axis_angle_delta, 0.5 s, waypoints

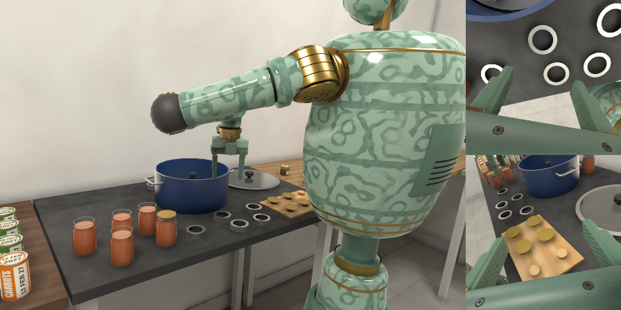R 325 -264 190, 34 89 -29, 93 -36 0, 90. L 348 219 157, 0 1 -100, -47 -88 -1, 70. Base. Camera -463 811 479, 78 -58 -25, -59 -81 6

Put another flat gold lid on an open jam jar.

right position: 0.0 0.0 0.0
left position: -3.5 -17.5 -4.0; rotation: -0.05 0.02 -1.00 5.4
base: 0.0 0.0 0.0
